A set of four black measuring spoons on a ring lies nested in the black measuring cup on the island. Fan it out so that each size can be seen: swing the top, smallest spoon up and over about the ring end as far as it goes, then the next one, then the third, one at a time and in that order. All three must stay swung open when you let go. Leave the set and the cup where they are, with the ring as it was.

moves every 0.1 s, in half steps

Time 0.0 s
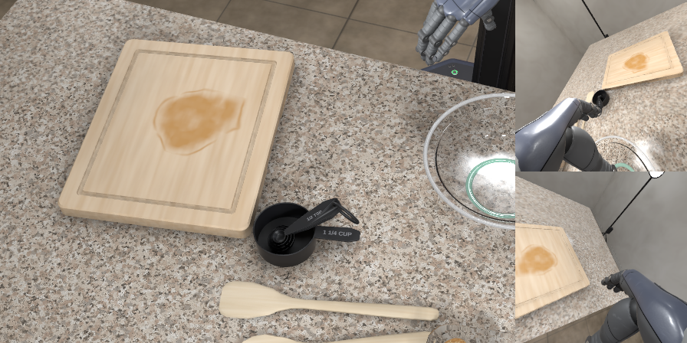C553 R452739584500600500407500464096t515488623i521606624m504606625r487607622l472604602e480721665 L549746494500600500593500536096t515512623i521394624m504394625r487393622l472396602e623752516

R501498504 L501498504t500499500i500501500m500496499r500497499l499498499
Lt503487501m500483495r498483493l497494496
Lt504477503i501515504m500482495l496495497
Lt504471502i501518504m500483494r498484492l497495497
Lt503476500i500518503m500489495r498487492l497495496
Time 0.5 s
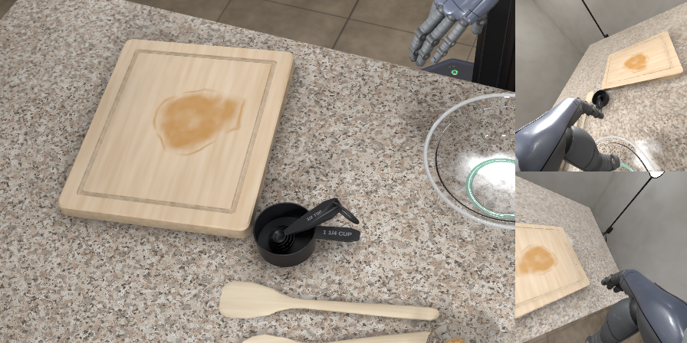C553 R452739584500600500407500464096t515488623i521606624m504606625r487607622l472604602e480721665 L549746494500600500593500536084t519490626i522407628m504375620r486376614l468391599e623752516

Li500510501m500491496l498495496
Li500508500m500493498l498495496
Li500507499m500495498l499495496
Li500506500m500495498l499496496
Li499506499l499497497
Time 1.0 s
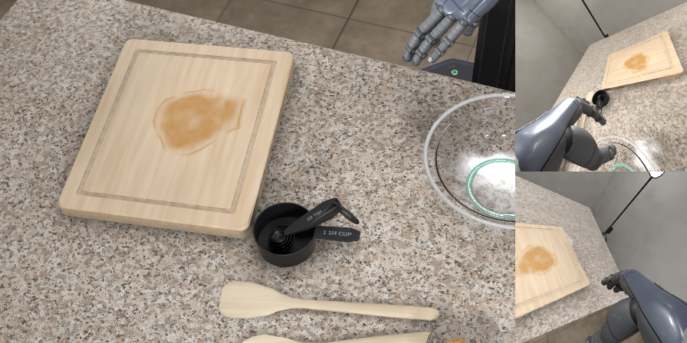C553 R452739584500600500407500464096t515488623i521606624m504606625r487607622l472604602e480721665 L549746494500600500593500536068t520476625i522423628m504362615r484366608l466384594e623752516

Li499506499l499497497
Li500503499
Li500503499
Li500503499
Li500503499
Li500502499
L504496505
hold
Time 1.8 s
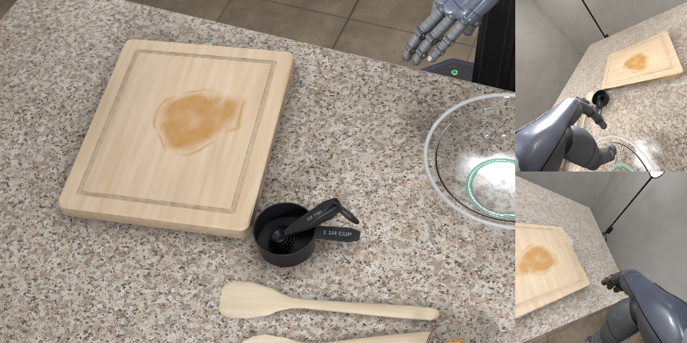C553 R452739584500600500407500464096t515488623i521606624m504606625r487607622l472604602e480721665 L549746495500600500593500536064t520476625i521432626m504361614r484366608l465382592e623752516

hold
L498498501500498500500
L478502490499486502500
L460504476499472504500
L449506469501466504500
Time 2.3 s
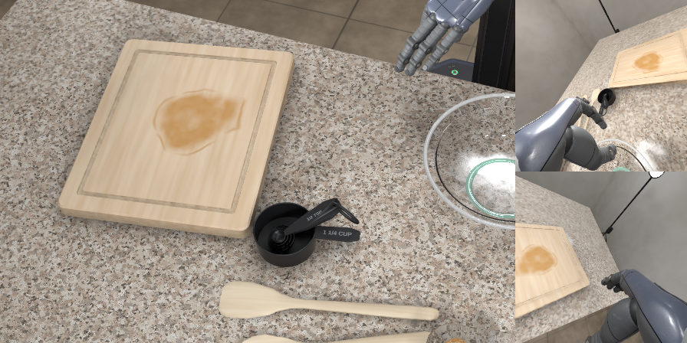C553 R452739584500600500407500464096t515488623i521606624m504606625r487607622l472604602e480721665 L544747492499600500589501546064t520476625i521432626m504361614r484366608l465382592e620751515

L447508467499464504500
L447512467499464504500e471490486
L449512469499466504500
L451514468499466504500
L449516469497464505500
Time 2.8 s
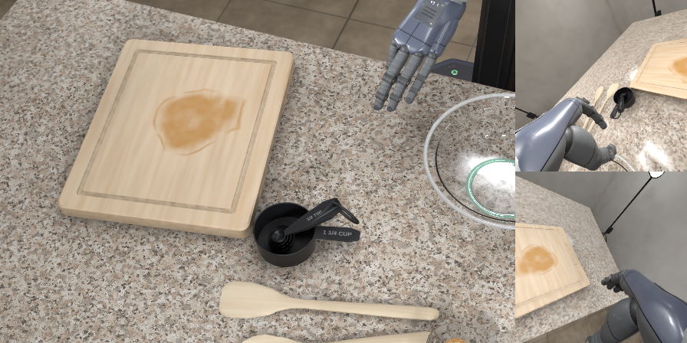C553 R452739584500600500407500464096t515488623i521606624m504606625r487607622l472604602e480721665 L528751481495600500566504575064t520476625i521432626m504361614r484366608l465382592e611748511

L449518469499464504500
L447520469499466504500
L447522469499466504500e449492490
L449524469499464504500e450492492
L449526469497464505500e446496495
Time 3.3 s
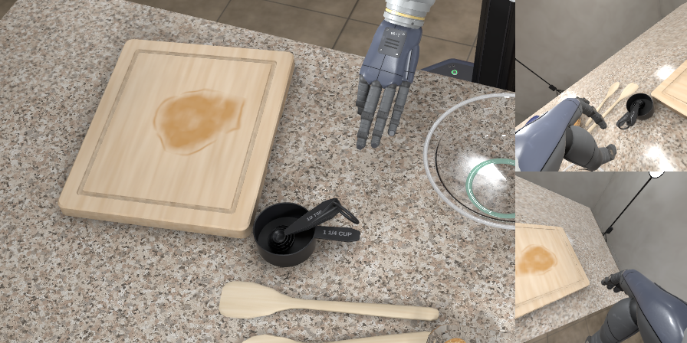C553 R452739584500600500407500464096t515488623i521606624m504606625r487607622l472604602e480721665 L513757471491600497537506593064t520476625i521432626m504361614r484366608l465382592e597747508

L449530469497464505500e439498497
L449532469499466504500e435498500
L449532469499466504500e432498503
L449534469499464504500e427496507
L447538469499464504500e424496511
